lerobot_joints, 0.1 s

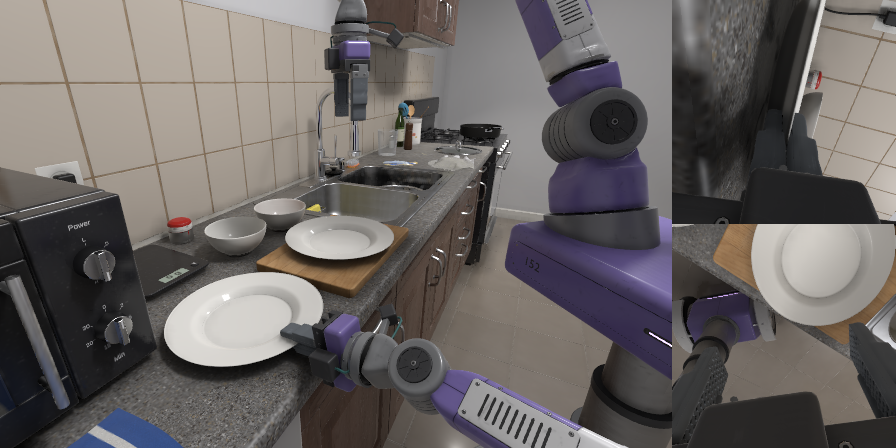R joints 19 7 -2 90 -19 76 -17, 381 -404 1258, 0 0 -100, 0 -100 0, 94. L joints 40 118 66 89 -7 -13 -31, 555 -165 939, 60 -78 -19, 12 -15 98, 5. Torso joints 355. Camera 609 294 1310, -25 -89 -37, -96 28 -1
{"right_j1.pos": 18.7, "right_j2.pos": 7.2, "right_j3.pos": -2.1, "right_j4.pos": 90.3, "right_j5.pos": -19.0, "right_j6.pos": 75.9, "right_j7.pos": -17.2, "right_grip.pos": 100, "left_j1.pos": 39.5, "left_j2.pos": 117.9, "left_j3.pos": 65.5, "left_j4.pos": 88.5, "left_j5.pos": -6.6, "left_j6.pos": -12.6, "left_j7.pos": -31.3, "left_grip.pos": 5, "t1.pos": 355.4}

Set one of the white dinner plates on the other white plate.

{"right_j1.pos": 18.7, "right_j2.pos": 7.1, "right_j3.pos": -2.1, "right_j4.pos": 90.4, "right_j5.pos": -19.0, "right_j6.pos": 75.9, "right_j7.pos": -17.2, "right_grip.pos": 100, "left_j1.pos": 39.5, "left_j2.pos": 117.5, "left_j3.pos": 65.6, "left_j4.pos": 89.0, "left_j5.pos": -6.2, "left_j6.pos": -12.9, "left_j7.pos": -31.1, "left_grip.pos": 0, "t1.pos": 355.5}
